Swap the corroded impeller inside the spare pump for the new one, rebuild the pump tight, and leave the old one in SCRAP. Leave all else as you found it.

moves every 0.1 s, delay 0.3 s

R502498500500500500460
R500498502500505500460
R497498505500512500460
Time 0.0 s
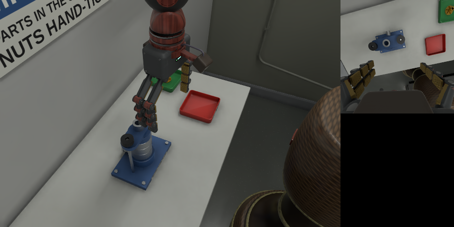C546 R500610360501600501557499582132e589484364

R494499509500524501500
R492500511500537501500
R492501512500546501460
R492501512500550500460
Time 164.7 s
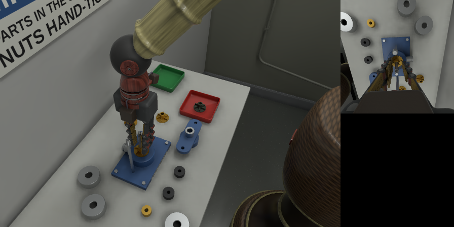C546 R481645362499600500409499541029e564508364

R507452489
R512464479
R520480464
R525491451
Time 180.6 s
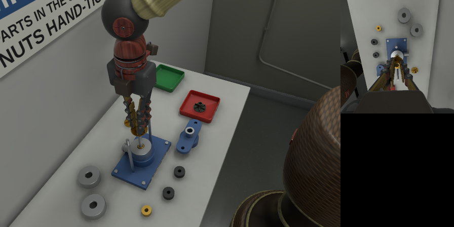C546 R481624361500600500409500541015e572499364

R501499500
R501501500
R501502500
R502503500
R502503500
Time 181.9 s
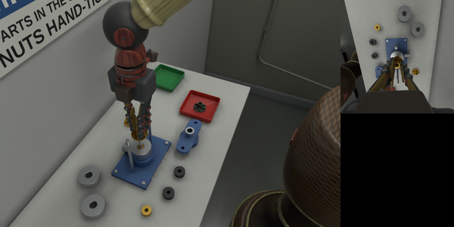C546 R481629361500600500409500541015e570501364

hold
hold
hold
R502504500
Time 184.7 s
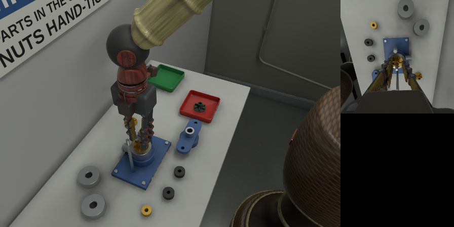C546 R481638361500600500409500541028e566505364

R486466480500500500534
R477479468
R468491455500500499500
R463498449
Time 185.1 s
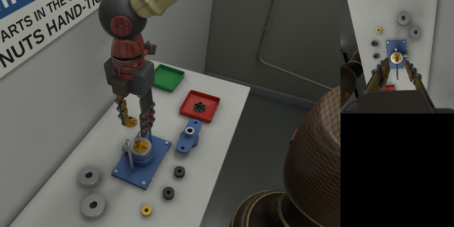C546 R479620359499600500409499541052e571499363

R462507447499500500500
R464515449
R471530458
R479544469
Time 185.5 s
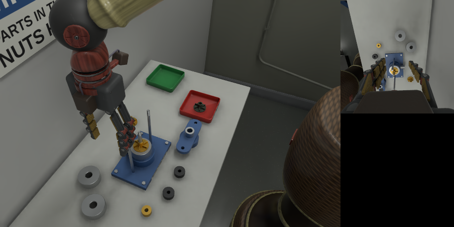C546 R465618341501600501409500541073e563505356

R489553483
R496553492
R500546499
R502537501
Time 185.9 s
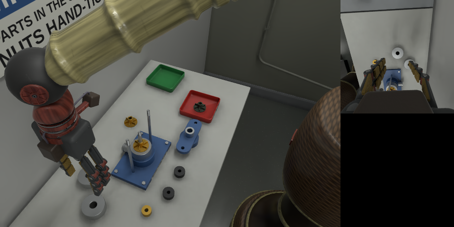C546 R454629326501600501409501541073e551520347

R502524501
R502514501
R502506501
hold
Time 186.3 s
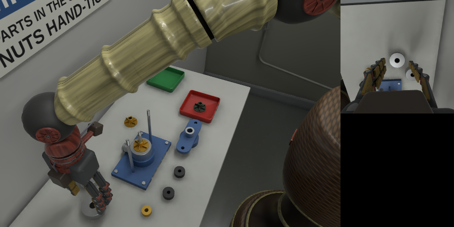C546 R453650324500600500409500541073e546531345

hold
hold
hold
R501501500
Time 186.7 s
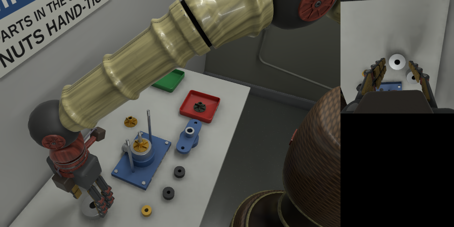C546 R453653324500600500409500541073e545533345

R501506500
R502512500
R502515501
R502513501
R501508501
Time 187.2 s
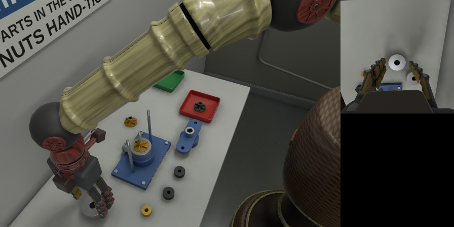C546 R453655324500600500409500541073e544534345

hold
hold
hold
R502498500
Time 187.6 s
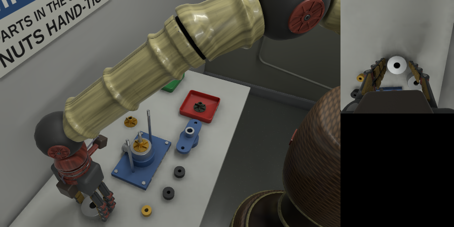C546 R453660324500600500409500541073e543537344

R502498500500500500480
hold
hold
hold
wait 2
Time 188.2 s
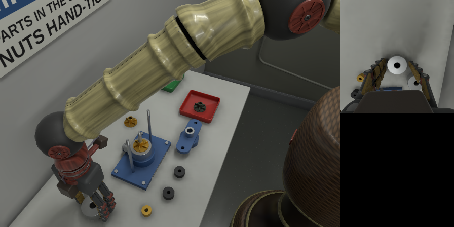C546 R453660324500600500409500541073e543537344

hold
hold
R501497500
R501492500
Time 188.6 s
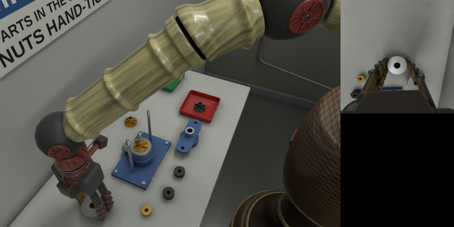C546 R453660324500600500409500541059e543537344

R502484500
R502468500
R502453501
R502439501
